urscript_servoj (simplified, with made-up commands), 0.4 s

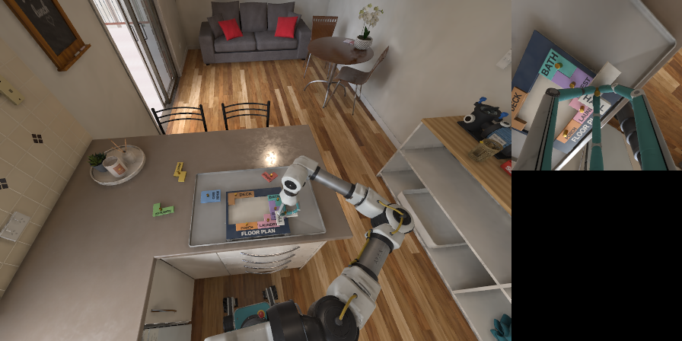R joints 89 61 -79 110 -89 98 48, 456 -245 82, 0 0 -100, -100 -2 0, 7, tips 0 -9 198, 9 5 199, -9 5 199. Torso joints 343. Base. Camera 87 -25 960, 59 -12 -80, -20 -98 0
servoj([1.5607, 1.0703, -1.3857, 1.9180, -1.5533, 1.7154, 0.8291])
rq_move(244)
set_thumb([0.000, -0.009, 0.198])
set_index([0.009, 0.005, 0.199])
set_middle([-0.009, 0.005, 0.199])
set_torso([0.343])
set_base([0.000, 0.000, 0.0000])

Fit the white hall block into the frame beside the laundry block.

servoj([1.5618, 0.9338, -1.3903, 1.8722, -1.5729, 1.7182, 0.3512])
rq_move(248)
set_thumb([0.000, 0.003, 0.193])
set_index([-0.010, -0.005, 0.190])
set_middle([0.011, -0.005, 0.190])
set_torso([0.344])
